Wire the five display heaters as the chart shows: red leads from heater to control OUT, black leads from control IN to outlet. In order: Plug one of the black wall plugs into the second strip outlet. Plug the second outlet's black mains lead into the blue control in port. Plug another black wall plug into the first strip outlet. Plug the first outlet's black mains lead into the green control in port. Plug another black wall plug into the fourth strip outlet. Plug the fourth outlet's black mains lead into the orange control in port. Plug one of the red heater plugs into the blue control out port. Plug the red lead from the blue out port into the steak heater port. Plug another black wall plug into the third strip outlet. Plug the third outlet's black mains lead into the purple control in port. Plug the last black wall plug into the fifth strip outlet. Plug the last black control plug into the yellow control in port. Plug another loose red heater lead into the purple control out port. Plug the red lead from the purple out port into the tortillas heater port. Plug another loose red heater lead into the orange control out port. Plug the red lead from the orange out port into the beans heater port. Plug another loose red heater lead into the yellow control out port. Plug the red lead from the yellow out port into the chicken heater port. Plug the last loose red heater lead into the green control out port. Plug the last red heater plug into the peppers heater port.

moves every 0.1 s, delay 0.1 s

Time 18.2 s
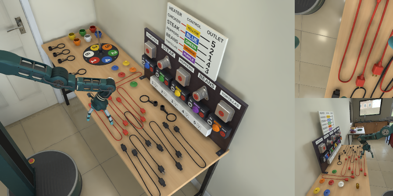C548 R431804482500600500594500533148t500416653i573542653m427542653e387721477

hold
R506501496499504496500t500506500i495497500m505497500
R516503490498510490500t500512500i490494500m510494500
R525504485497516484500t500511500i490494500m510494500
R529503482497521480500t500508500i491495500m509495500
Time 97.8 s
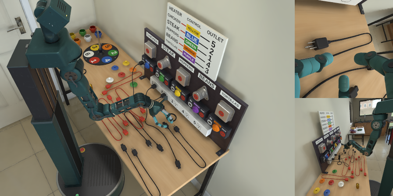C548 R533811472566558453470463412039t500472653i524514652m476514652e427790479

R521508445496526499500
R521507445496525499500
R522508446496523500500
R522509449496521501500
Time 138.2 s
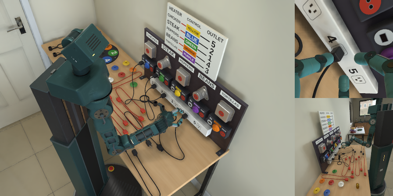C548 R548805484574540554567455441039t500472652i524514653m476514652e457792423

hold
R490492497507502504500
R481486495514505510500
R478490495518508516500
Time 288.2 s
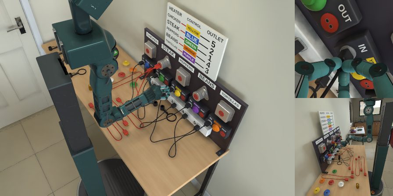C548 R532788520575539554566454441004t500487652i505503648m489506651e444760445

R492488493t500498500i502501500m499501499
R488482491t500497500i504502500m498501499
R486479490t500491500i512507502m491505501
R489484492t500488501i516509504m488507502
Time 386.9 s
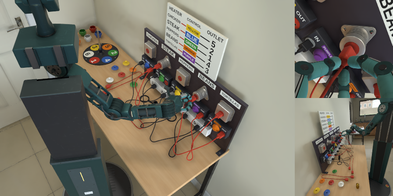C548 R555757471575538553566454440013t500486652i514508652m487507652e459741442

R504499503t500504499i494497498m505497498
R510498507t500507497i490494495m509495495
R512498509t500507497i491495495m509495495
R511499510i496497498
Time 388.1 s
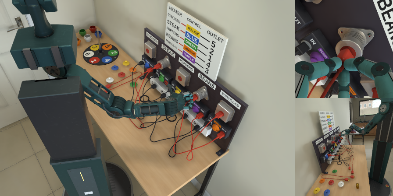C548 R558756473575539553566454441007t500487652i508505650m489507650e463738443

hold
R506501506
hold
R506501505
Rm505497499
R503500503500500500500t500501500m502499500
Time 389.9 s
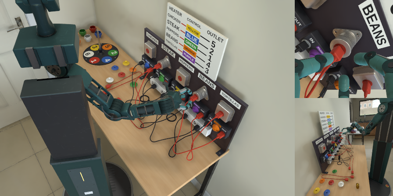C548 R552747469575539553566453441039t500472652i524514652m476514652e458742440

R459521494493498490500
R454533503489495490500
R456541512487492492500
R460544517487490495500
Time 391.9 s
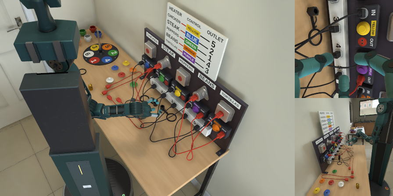C548 R514783482569547555565427479039t500472652i524514652m476514652e422758461

B539499468
B522499481
hold
hold
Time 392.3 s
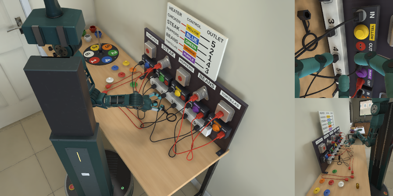C548 R516783491575547546563427473039t500472652i524514652m476514652e423759477

hold
hold
hold
hold
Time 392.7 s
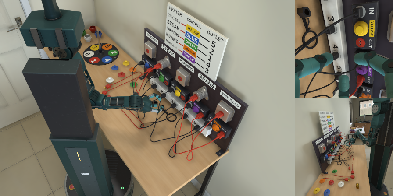C548 R516783488575547547563427473039t500472652i524514652m476514652e423759476

hold
hold
R489498503494494497500
R478497510486488494500
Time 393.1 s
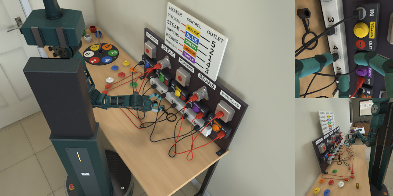C548 R516783489575547547563427474039t500472652i524514652m476514652e422759477

R469497516481484491500
R464496518479481490500
R461495517479479491500
R461495516479478492500
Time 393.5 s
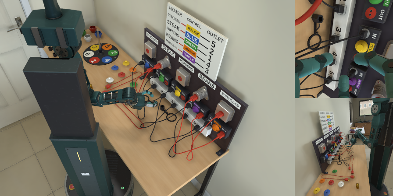C548 R502782496568552551554417512039t500472652i524514652m476514652e410760481

R461496516480477493500
R460497517481476494500
R461499519482475495500
R462501520484473496500
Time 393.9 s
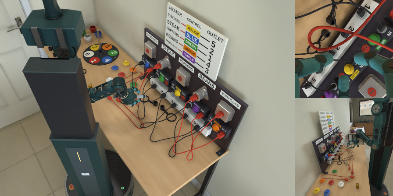C548 R487780502557560556538420547039t500472652i524514652m476514652e401760482

R464504521486472498500
R467508522487471499500
R471512523488471501500
R474516524489471502500
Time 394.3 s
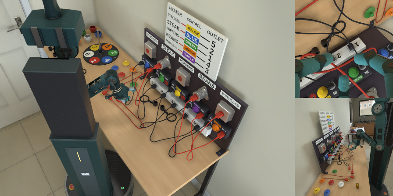C548 R469783512533573561505435576039t500472652i524514652m476514652e393759478

R476518525490470503500
R477519525490470503500
R478520525489471504500
R478521525489471504500
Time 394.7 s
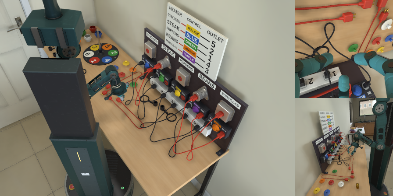C548 R459790521507582557476445580039t500472652i524514652m476514652e396759476

R479522525489471504500
R478522525489471503500
R477521526488471503500
R477521526487472503500
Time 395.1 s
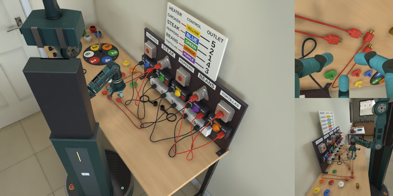C548 R448800531481590540445457572039t500472652i524514652m476514652e404760478

R476521527486472502500
R475521527485473502500
R473522527483475500500
R473521527482477498500
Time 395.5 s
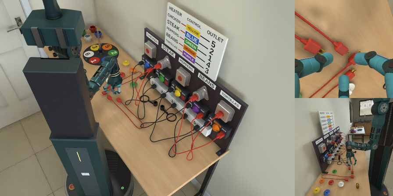C548 R436810543467594503418469548039t500472652i524514652m476514652e412759493

R478517522484483497500
R485512516489489497500
R493506508494495498500
hold
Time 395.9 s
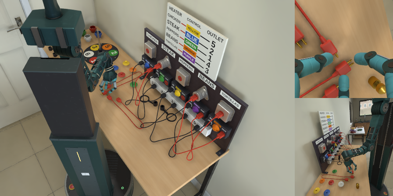C548 R428817551473593476407482533039t500472652i524514652m476514652e413756506

hold
hold
hold
R495506507
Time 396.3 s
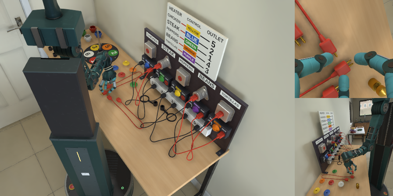C548 R428817551473593476407482533039t500472652i524514652m476514652e413756506

R490511513501501500500
R488513515
R489514514500502500500
R493518509
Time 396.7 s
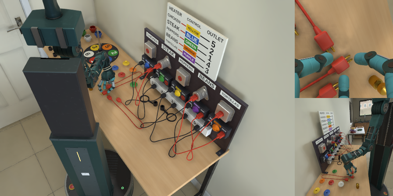C548 R424821556473593477408482534039t500472652i524514652m476514652e412754512

R498521503
R500517500501500500500
R500511500
hold
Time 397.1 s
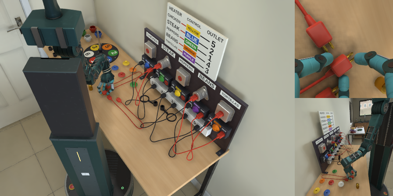C548 R423828557473593477408482535039t500472652i524514652m476514652e412753514

hold
Rt500504500i496498500m504498500
hold
Ri496498500m504498500
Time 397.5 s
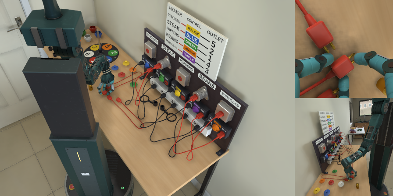C548 R423829557473594477408482535035t500475652i523513652m478513652e412753514

Rt500503501i496498500m504498500
Rt500498501i496498500m499500500
Rt500499500i498499499m502499499
R499502499t500503498i495497497m506496497
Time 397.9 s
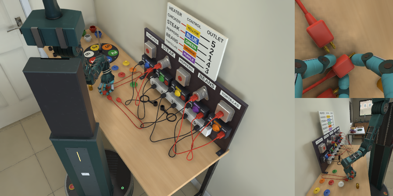C548 R423829558473594478408482535030t500476652i519511653m479512652e412753514

Rt500507498i491495496m511494496
R499499499t500508497i491495495m511494495
R499494499i491495496
R500488500
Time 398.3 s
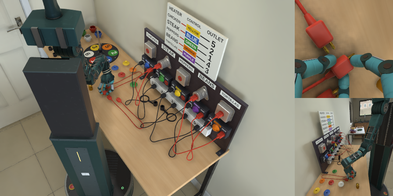C548 R423829557473594477408482535026t500477652i518510651m481511652e412753514

R500483500
R500485499
hold
hold
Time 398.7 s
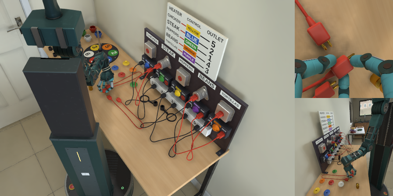C548 R423823557473594478408482535026t500478651i518510651m481511652e412754512

hold
hold
R500493501505498500500t500512495i486492493m515490492
R499484502510496500500t500517492i480488489m521486487
R498475499514494500500t500518492m522486487
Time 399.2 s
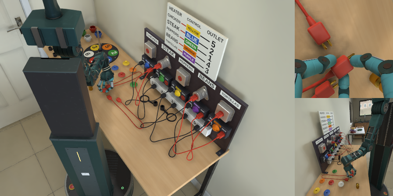C548 R423821558473595481408480533023t500478651i515509650m482510651e411756508

R496467497516492499500t500519491i492495496m522485486
R495460494517487499500t500517492i495497498m520486488
R494455493516483498500t500519491i493495496m522484486
R495452492513477497500i493495496m522484486
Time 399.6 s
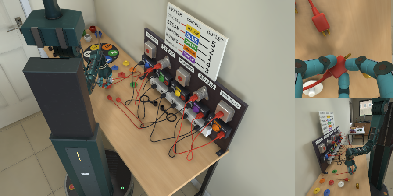C548 R421809557475597498404476517019t500478651i509505648m482510651e409759497

R496453492509473495500i493495496m521483486
R499457492505471492500i494495497m521483486
R504461490502471490500t499519491m521482486
R513464487499473489500t499519490i494496496m520482485
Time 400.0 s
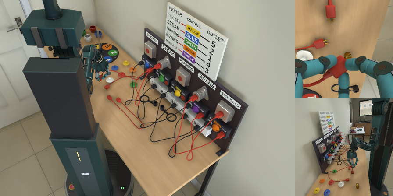C548 R420787553484599504405485472018t500478651i509505648m482510651e408760489

R521468482497477487500t499519490i494496496m520481485
R531477474494486488500t499519490i495496496m520481485
R538486466492495490500t499518491i495496497m520480485
R540495460491505494500t499518491i496496498m520480485
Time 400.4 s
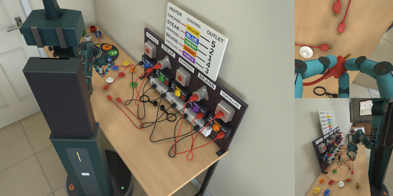C548 R429776546499600497414498448018t500478651i509505648m482510651e408760488

R538503456491512497500t499519491i496497498m520480485
R534509453491517499500t499519490i497497498m520480485
R530513452491521500500t499519491i497497499m519480485
R525518451492525502500t499519490i498497499m519479485
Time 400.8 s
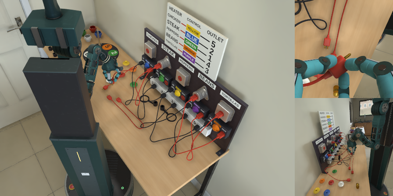C548 R446776527503599484408497461018t500478651i509505648m482510651e408760482

R521523450493528503500t499519490i499498499m519479485
R517527451494530503500t499519491i499498500m519479485
R514531453495531503500t499519490i500498500m519479485
R510535455497531503500t499519490i500499500m518478485
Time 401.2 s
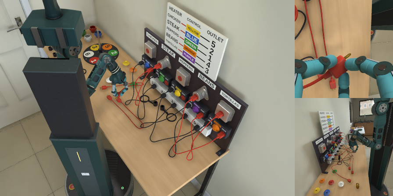C548 R455786503488596476401489506018t500479651i509505649m482510651e403760477

R506539457498531503500t499519490i501499500m518478485
R502542459498531502500t499519490i501499501m518478485
R498545461499531501500t499519490i501499501m518478485
R493547463500531501500t499519490i502499501m518478485
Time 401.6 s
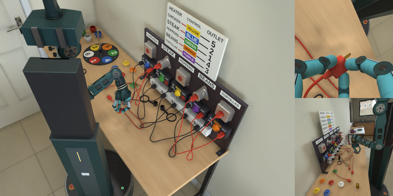C548 R457803486474595482414486549018t500479651i510505649m482510651e398760477

R488547466500530501500t499519490i502499501m519478485
R487539474500525501500t499519490i502499501m519478485
R488531482500519500500t499519490i502499501m519478485
R493525490500511499500t499519490i502499501m519478485
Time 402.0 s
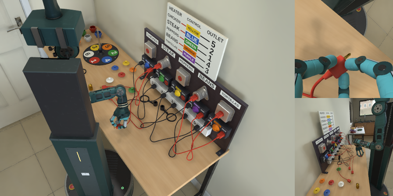C548 R453819474467594494437483576018t500479651i510505649m482510651e396759479

R497522496t499519490i502499501m519478485
R500516500499500500500t499519490i502499501m519478485
R501510501t499513494i502500501m514488491
Rt500504499i500500501m504495498
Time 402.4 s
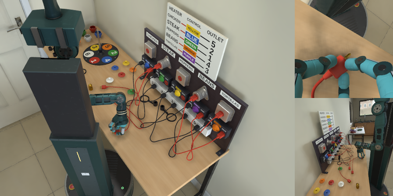C548 R451828471467594496444484581019t500479651i510506648m482510651e397759480

R500505500500500500500t500499500i500500501m500500501
R501505500500500506500t500501500m501500500
R502505500499500514500t500501499
R504505501498500522500
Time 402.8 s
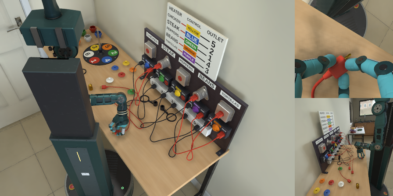C548 R451828471461592496445481582021t500477652i510506648m481511652e402760481

R505505501498501527500
R505504501498500527500
R504503501498500525500t500502500
R502502501498500520500t500499501i504502503
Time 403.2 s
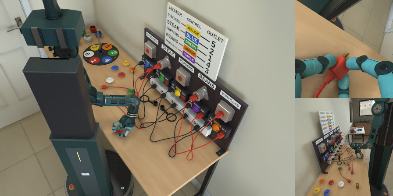C548 R453829471430571493456465583022t500477651i511507649m481511652e427758484

R500501501499500515500t500504499i497498499m509495496
R499501500500500508500t500511495i488493493m518490491
R499500500t500517492i481489487m524486486
R499495500t500514494i490494493m519489489
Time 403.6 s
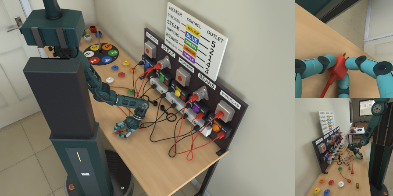C548 R453829472418557492463459583018t500478651i507504648m482510652e437755485

R499491500t500515493i489494493m521488488
R499486500t500517492i492495495m522487487
R500484500
R500489500i494496497m521487487
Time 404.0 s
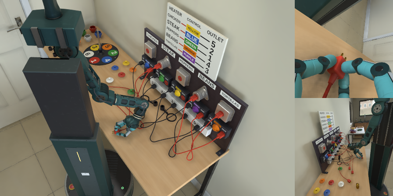C548 R453825472419558492463459583015t500478651i504502646m483510652e434756484

Rm521486487
R500499500m521486487
Ri495496496m521486486
R503498500501501501500t500520490i492495494m523484484
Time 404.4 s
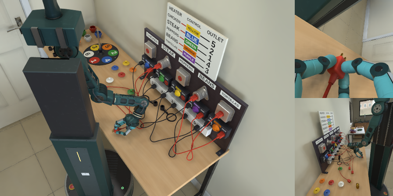C548 R453823472419558492463459583015t500478651i504502646m483510652e433756484

R517493502503506501500t500521489i491494493m525483482
R533485504507511500500i491494493m525482482
R545477504510514499500t500522489i491494494m525482482
R550471502511517499500i491494494m525482482
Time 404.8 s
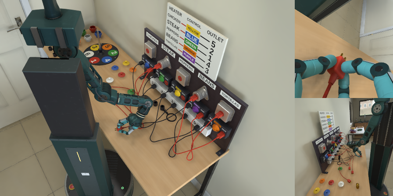C548 R459819473418557501470455584014t500478651i504502646m483510651e441753483

R552467498511519499500i491494494m525482482
R550464495511521498500i492494494m525481482
R546463494510525498500i492494494m524481481
R543465494509528498500i492494494m524481481
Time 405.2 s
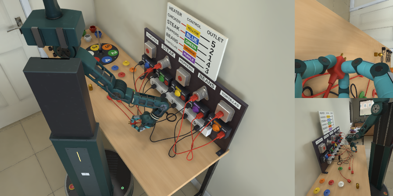C548 R484804474425555537495440580014t500478651i504502646m483510651e467736472

R538472496508530497500i492494495m524481482
R533480499508531496500t499522488i492494495m524480482
R529489502508531495500i493494495m524480482
R526495505507531495500i493494495m524480482
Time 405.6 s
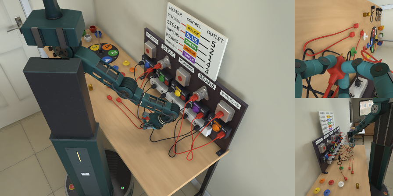C548 R499794473448552568522431569014t500478651i504502646m483510651e474725463

R524499507507531496500i493494495m524480481
R522500507508531496500i494494495m524480481
R520499507509531496500i494494496m524479482
R517498507510531496500t499523488i494494496m524479481
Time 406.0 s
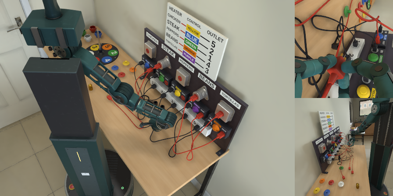C548 R511792477488545588544423546014t500478651i504502646m483510651e468730457

R514494508512531497500i495494496m524479481
R511490509513530498500t499523487i495494496m524479481
R508486511514529501500t499523487i495494496m524479481
R507483513514529503500i495495497m524479481
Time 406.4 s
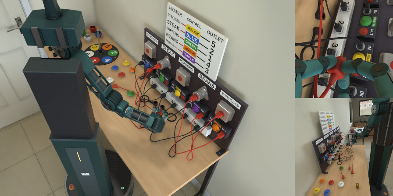C548 R518789480531530590553416510014t500478651i504502646m483510651e452744459

R510483514514527507500t499522488i495495497m524478481
R515486515514525510500t499522488i496495497m524478480
R523492517512523513500t499522488i496495497m524478481
R530499519510522517500t499522488i496495498m524478481
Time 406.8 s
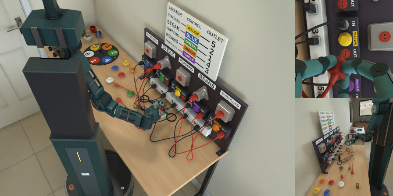C548 R524782486563518576558424471014t500478651i504502646m483510651e439753466

R536506522508521520500t499522488i497495498m524478481
R539510524506519521500t499522488i497495498m524478481
R534511523504515519500t499522488i497495498m524478481
R525509519502511515500t499523488i497495498m524477481
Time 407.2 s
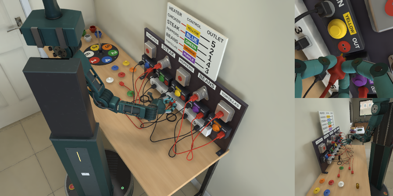C548 R541784496577532555563448442014t500478651i504502647m483510651e445751472

R513506511501507508500t499522488i498495498m524477480
Rt499520490i501497500m521478483
Rt499516492i506500503m516481487
Rt499517492i506500503m516481487
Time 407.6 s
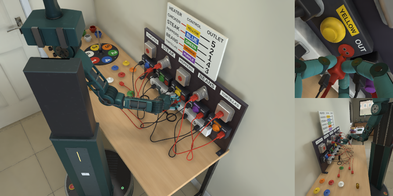C548 R546787500578539549563456436014t500478651i504502647m483510651e447750473

Rt499518491i504499502m516481488
Rt500515493i493496494m515485490
R502500502498499502500t500510496i496498497m511489494
R505500504495498505500i502501500m510488494
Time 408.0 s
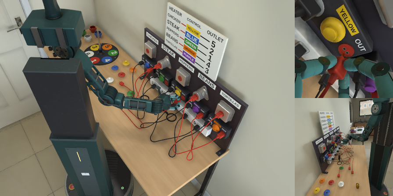C548 R545787500578540549563455436015t500478651i505503647m482510651e448750473

R507499505495498505500t499513494i501501500m513485491
R506500505t499515492i497498498m515484489
R506500504t500511495i498499498m511488493
R505500504t500510496i502501502m510488494
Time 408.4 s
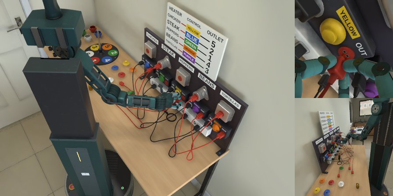C548 R548787501574546548566456440016t500478651i506503647m482510651e451747474

R506499505t499513495i500500501m512486492
R507500506t499515493i496498498m515484490
R508500506t500513494m513486492
Rt499515493m515484490
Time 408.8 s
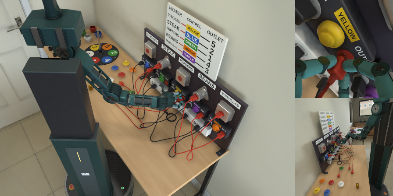C548 R550787503574546548567456440016t500478651i506503647m482510651e454746474

Rt499517492i494497496m517483488
Rt499519490i492495494m520481485
Rt499521488i489494492m523480483
R503500502t500511495i494497496m512489493
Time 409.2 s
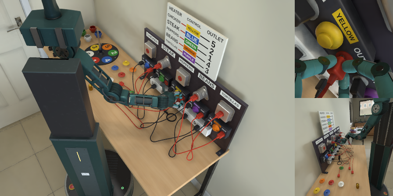C548 R550787503574546548567456440015t500478651i505503646m483510651e455746474

R501500501t500500501i500500501m500500501
R500500500t500499500i501501500m499501500
Rt500498500i502501500m499501500
Rt500498499i503502500m499501499
